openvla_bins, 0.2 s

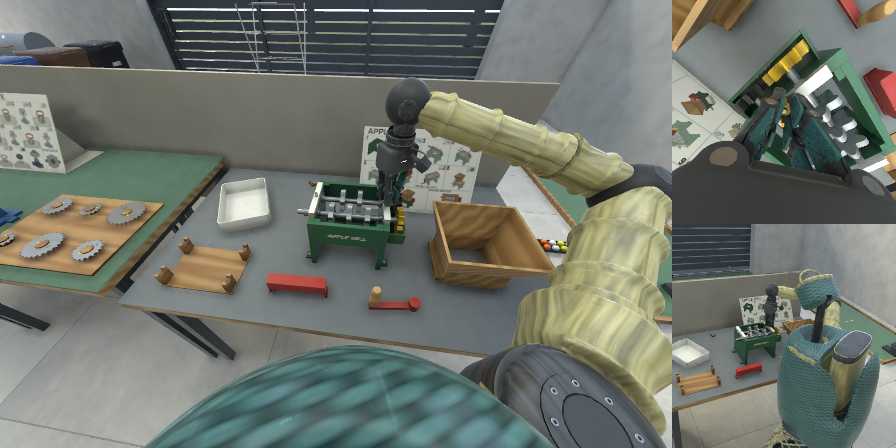R 142 -77 609, 0 70 71, -91 30 -30, 10. Base. Head -19 46. Camera 600, 0 -70 -72

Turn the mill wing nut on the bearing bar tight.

128 128 129 128 183 184 0 128 128 128 128 128
